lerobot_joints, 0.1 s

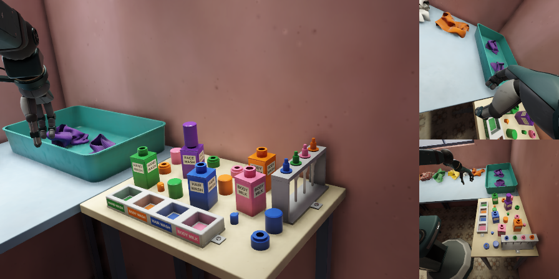R joints -49 8 98 43 4, 390 413 998, -11 -6 -99, 69 71 -12, 57, tips 15 11 125, 24 83 125, 6 85 125. Torso joints 469. Base. Camera 7 -395 1269, 71 61 -35, 63 -78 -7
{"j1.pos": -49.4, "j2.pos": 8.5, "j3.pos": 98.1, "j4.pos": 43.0, "j5.pos": 4.3, "grip.pos": 60, "thumb_x.pos": 15.0, "thumb_y.pos": 11.2, "thumb_z.pos": 124.5, "index_x.pos": 23.9, "index_y.pos": 82.8, "index_z.pos": 125.3, "middle_x.pos": 6.2, "middle_y.pos": 84.5, "middle_z.pos": 125.4, "t1.pos": 469.3, "forward.pos": 0.0, "left.pos": 0.0, "turn_left.pos": 0.0}

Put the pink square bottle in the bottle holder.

{"j1.pos": -43.2, "j2.pos": 7.8, "j3.pos": 99.4, "j4.pos": 44.2, "j5.pos": 4.7, "grip.pos": 64, "thumb_x.pos": 15.1, "thumb_y.pos": 8.0, "thumb_z.pos": 124.5, "index_x.pos": 23.8, "index_y.pos": 84.8, "index_z.pos": 125.3, "middle_x.pos": 6.1, "middle_y.pos": 85.3, "middle_z.pos": 125.4, "t1.pos": 469.3, "forward.pos": 0.1, "left.pos": 0.0, "turn_left.pos": 0.0}
